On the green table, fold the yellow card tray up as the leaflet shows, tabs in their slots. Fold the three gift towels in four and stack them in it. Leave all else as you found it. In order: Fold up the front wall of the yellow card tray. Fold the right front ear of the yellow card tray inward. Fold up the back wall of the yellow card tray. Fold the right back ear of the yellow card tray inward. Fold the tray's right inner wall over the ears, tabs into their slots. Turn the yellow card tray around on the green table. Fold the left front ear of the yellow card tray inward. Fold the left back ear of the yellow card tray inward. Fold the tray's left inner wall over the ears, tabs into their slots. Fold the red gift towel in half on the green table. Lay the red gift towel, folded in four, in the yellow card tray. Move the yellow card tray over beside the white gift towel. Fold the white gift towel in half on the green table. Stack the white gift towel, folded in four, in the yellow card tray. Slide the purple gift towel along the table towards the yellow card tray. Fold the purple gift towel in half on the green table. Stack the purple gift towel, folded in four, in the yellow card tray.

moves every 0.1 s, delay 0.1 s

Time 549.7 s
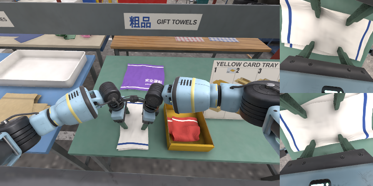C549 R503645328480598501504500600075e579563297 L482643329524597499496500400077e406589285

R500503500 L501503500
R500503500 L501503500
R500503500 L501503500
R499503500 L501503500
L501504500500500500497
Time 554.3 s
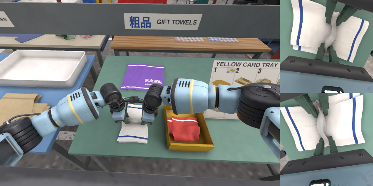C549 R503646328480598501504500600017e578564297 L483645329525597499496500400017e406590285

R502503500500500499492 L499504500500499500493
hold
R501504500 L499504499
hold
R501504500500500500493 L499504500499500501495
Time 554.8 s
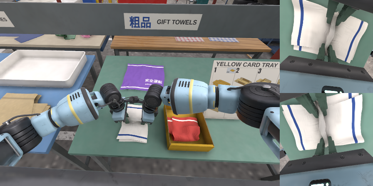C549 R503646328481598501504500600013e578564297 L483645329525597500497500400011e406590285

R501504500500500500493 L499504500499500501495
R502504499499500500494
R502504499499500499494
R502504500499500499495
L499504500500500500490
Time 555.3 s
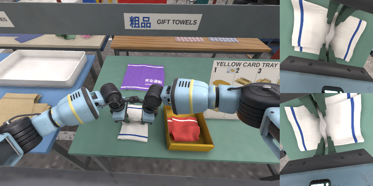C549 R502646328480598501504500600011e578564297 L483645329525597499496500400005e407590285

hold
L498504500500500501500
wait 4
L499505500
hold
hold
R502496500500500499500 L498497500
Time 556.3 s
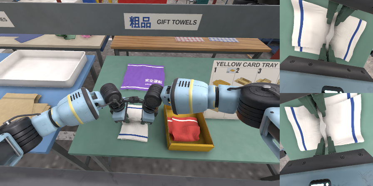C549 R502646329480598501504500600011e578564297 L483645329525597499496500400005e407590285

R502488499 L498489500
R502482500500500499500 L499482501500500501500
R502481500 L499480500
R502482500 L499481500
R501481501 L499482500
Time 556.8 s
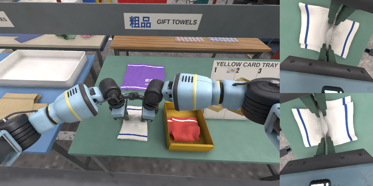C549 R503639328481598501504500600008e579560297 L483637329524597499496500400005e406588286

R501481501 L499482500
R501482500 L499481500
R501482500 L499481500
R501483500e502487502 L499483500
R501490500 L499490500
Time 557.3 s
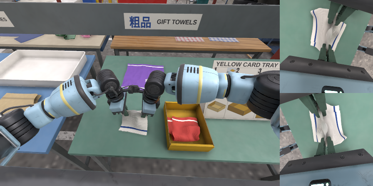C549 R503628328481598501504500600008e581555298 L483627329524597499496500400005e405584288

R501497500
hold
hold
hold
R502487502501500499500 L500487501
R503474504502499499500 L501474503501499500500
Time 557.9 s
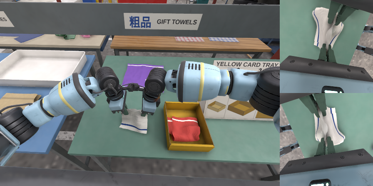C549 R503626328481598501504500600008e581553298 L483625329524597499496500400005e405583289

R504470505503499500500 L503470505503500500500
R505474505503500500500 L504474505503500500500
R507476507503501499500 L507475507503500500500
R510477509504500499500 L510477509503500500500
R514479510504500499500 L513480510503500501500
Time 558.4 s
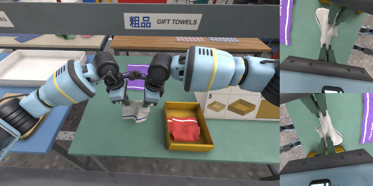C549 R505611331481598506503494600008e585545298 L486609332524597505497506400005e407577293

R518481511504500500500e514486495 L517482510504500500500
R521485510503500500500 L520484510504500500500
R522487510503500500500 L521487510504500500500
R523489510503500499500 L522489510504500500500
R523490510504500499500 L523491510504500500500
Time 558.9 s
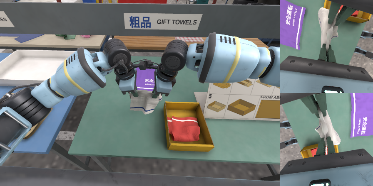C549 R515602337481597513503487599008e593540295 L496601338524596511497512401005e416572298

R524493510504500500500 L524493510504500500500
R525496509504500500500 L525496510504500500500
R526497509504500499500 L526497510505500500500
R526497509504500499500e517496490 L526498509505500500500
R526498508504500500500e518496489 L525499508504500500500
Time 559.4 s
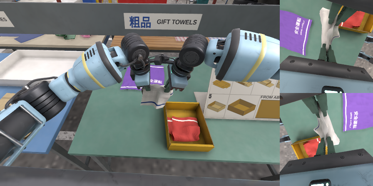C549 R529599342482596520503480598008e602538290 L510598343524595518497519402005e428569302

R527499507504500500500 L526499508504500500500
R527499507504500500500 L526500507504500500500
R527499508504501499500 L526500507505500500500
R527499507503501499500 L526500507505500500500
R526500506503500500500 L526500507504500500500
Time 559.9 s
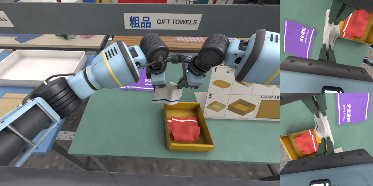C549 R543598346482595527503473596005e612538284 L524597347524594525497526404004e441566303

R526500507504500500500 L527500507504500500500
R527501506504500499490 L527501506504500500500
R527502506504500499500e513500488 L526503506505500499500
R526504506504500500500e512500488 L526504506505500499500
R526505506503500500500 L526506506504500500500
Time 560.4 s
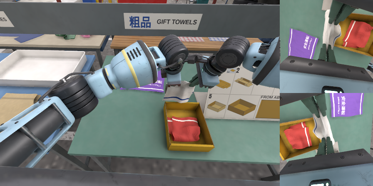C549 R558598350482593534503466594004e620539277 L538598350525592531497533406004e454563301

R524504505503500500500 L524505506504501500500
R515504503502500499500 L514505504
L504501501
hold
hold
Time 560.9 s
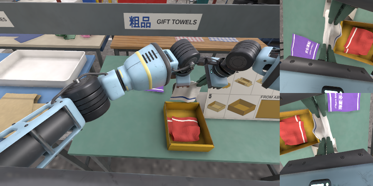C549 R566600351483591537503463593004e624540273 L546599352525590535496537407004e464561299

L500501500
hold
hold
hold
hold
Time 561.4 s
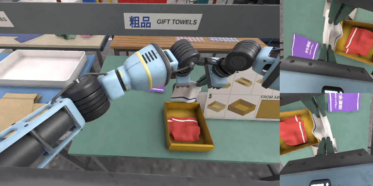C549 R566600351483591537503463593004e624540273 L546600352525590535496537407004e464561299

hold
hold
hold
hold
hold
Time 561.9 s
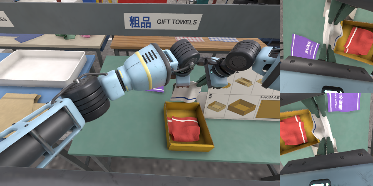C549 R566600351483591537503463593004e624540273 L546600352525590535496537407004e464561299

hold
hold
hold
hold
hold
hold
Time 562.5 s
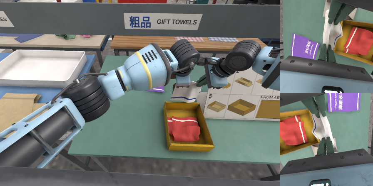C549 R566600351483591537503463593004e624540273 L546600352525590535496537407004e464561299

hold
hold
R499501504503500501500 L500500505503499500500
R498502508506501501500 L499500509506499500500
R498503510506501500500 L498501510506500500500
R498503510506500500500 L498503511506500499500
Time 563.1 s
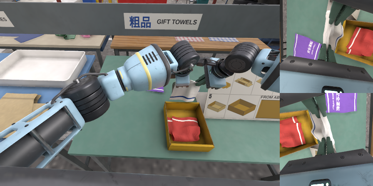C549 R565601354482589542504458591004e624541272 L546600354525588540497542409004e463561299

R499506510506500500500 L498506511506500499500
R500509509506500499500 L499508509506500500500
R500512508505500499500 L500512507505500500500
R500514505503500500500 L500514505503500500500
R500515501502500500500 L499515502502500500500
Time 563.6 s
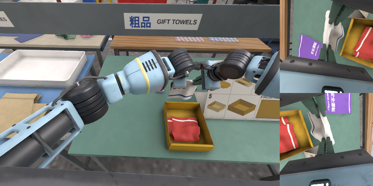C549 R565605358483585550503450586004e624544273 L546604359526584548497550413004e462564299

R500514497 L500514497
R500512491 L500512491501500500500
R500508488 L499508487
R499506486 L499507485
R499506484e506499493 L499506485
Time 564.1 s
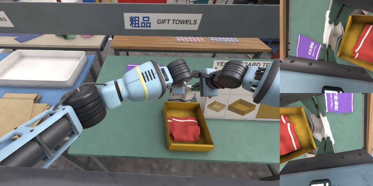C549 R565612355483584551503449586004e625547272 L545611355526583549497552414004e460568298

R500506484 L499506485
R500505485 L500506484499500500500
R499506484499500500500 L500505484
R500505484498500500500 L499504484498500501500e495502500
R500505485498500500500 L499505484e496502500
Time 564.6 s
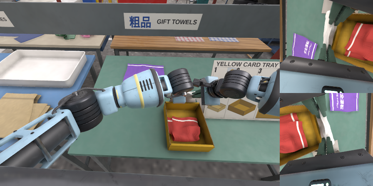C549 R564615346483585550503449586004e628548268 L545613347526584548497550414004e457572297

R499505485 L499505485499500500500
R499505484499500500500 L499506484499500500500
R500505484 L500506484499500500500
R500506485499500500500 L500506485499500500500
R499506486 L499506486
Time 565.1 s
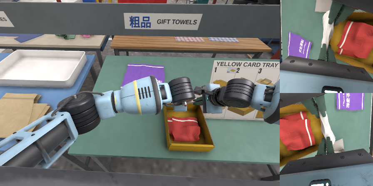C549 R564618337483586549504451587004e631549264 L545616338526585546497548413004e455575297

R499504492 L499504491
hold
hold
hold
hold
hold
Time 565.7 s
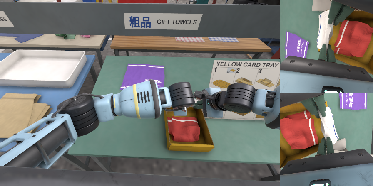C549 R564619334483586548504452588004e632550262 L545618335526585546497548412004e454577296

hold
R500503494 L500503494
R501506488499500499500 L500505489499501500500
R501508486 L500507486
R500507487 L500507486
R500508487499500500500 L499509487
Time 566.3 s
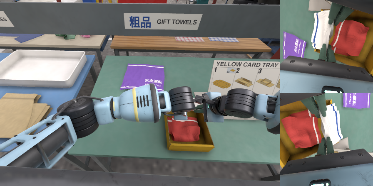C549 R564622330483587547503453588004e632551261 L545620330526586545497547412004e454579296

R499508487 L499508487e499513493
R499508487 L499508487499500500500e500516491
R500509487 L500509487e500514491
R500509488499500500500 L500509487e500512492
R500509488 L500509487e500512492
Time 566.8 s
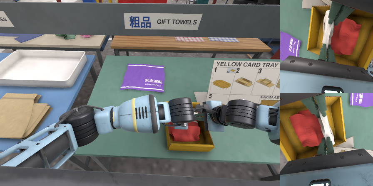C549 R564626322483587546503454589004e634553258 L545625323526586544497546411004e453585292

R499510488 L499510488499500500500e500513492
R499510488499500500500 L499510488e500512492
R500509488 L499509488499500500500e500511492
R500509488499500500500 L499509488e500510491
R500510488 L500510487499500501500e500511491
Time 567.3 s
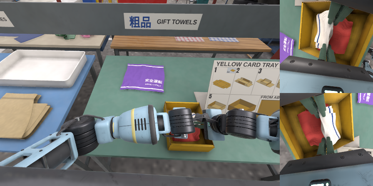C549 R563631316483588545503455589004e635555256 L544630317526587543497545411004e453592287

R500510489499500500500 L499510488498500501500e500510492
R500510488498500500500 L499511488e500510492
R499508489498500500500 L499509489499500500500e499509492
R500506493 L500506492499500500500
hold
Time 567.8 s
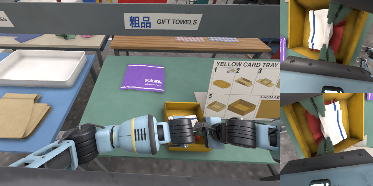C549 R563636309483589542504458591004e635557254 L544635310526588540497543410004e453597283

L500500500
R500500500
R500500500500500500524 L500500500500500500524
hold
L500500500
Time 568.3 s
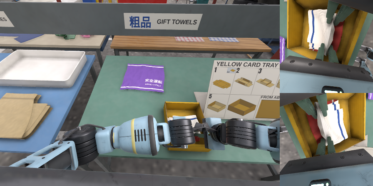C549 R563636309483589542504458591016e635557253 L544635310526588540497542409022e453598282

hold
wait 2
R500498499 L499498499
R503489493 L496489493
R505479487 L494479488e497502499
R504475489 L494475490e499500500
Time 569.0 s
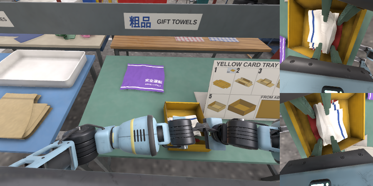C549 R564634308483589542503458591028e636556252 L543633309526588540497542409028e453598282

R502474496 L494476496e500496503
R498473505500500499500 L495475506
R494473512 L496475513500499501500
R492477516500500499500 L496479516
R492482518500500499500e493491518 L495483518500500501500
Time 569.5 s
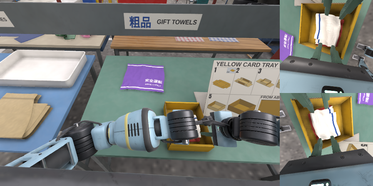C549 R564620308483589542503458591028e638551250 L540620309525588540497542409028e453595285

R490488518500501499500 L492489518500500502500
R489492518501502498497 L489493519501500502497
R488495519 L486495520
R486495520501501498500 L483495520502500501500
R485496520502502498500 L480496520502500502500
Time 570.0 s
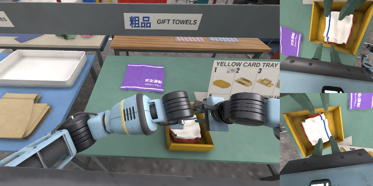C549 R558614318486589543504457590025e633548261 L535614319523588541496543410025e450591289

R485497519502502498500 L479497519501500502500
R491498512 L487498512
R497499504 L496499504
hold
hold
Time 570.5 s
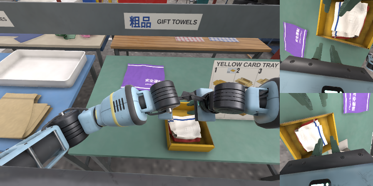C549 R552612325490589545505455589025e627548269 L527612327521588542495544410025e444589291

hold
hold
R493499509500501499497 L490499509501499501497
R487498519500502499496 L480498518502499502496
R484498523501502498500 L475498523502500502500
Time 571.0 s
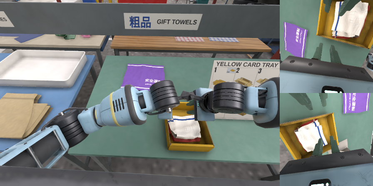C549 R551612327490589545505455589022e625549271 L526612328520588543495545411023e442589292

R485499522501502498500e480496521 L475499523
R486499521501502498500 L477499522501500502500
R488499521 L480499521502499502500
R488500521502501499500 L481500521
R489502520502501499497 L480502522501500501497
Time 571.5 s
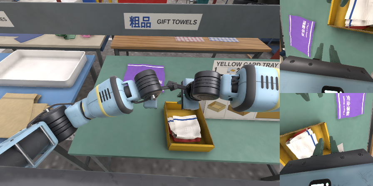C549 R543611339495588547506454588021e615548282 L513611340517587546494547412021e433586293

R489503520501501499500 L479503522502500502500
R489504521501501499500 L479503522502499502500
R489505521502501499500 L479504523502499501500
R489506521502501499500 L479505523e486494502
R489507521501501499500 L479506522501500501500
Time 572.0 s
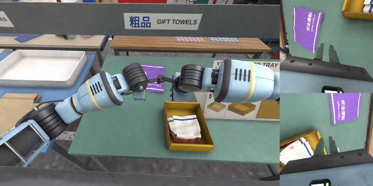C549 R537613350498587549507451587018e605550288 L501613352514586549494550414018e426585294

R490508521501501499500 L478507523502499502500
R490508520502501499500 L479508523502499502500
R490509520502501499500 L480508523502500501497
R491510521502501499500 L481509522502500501500
R491510520501501499497e479504508 L481510522
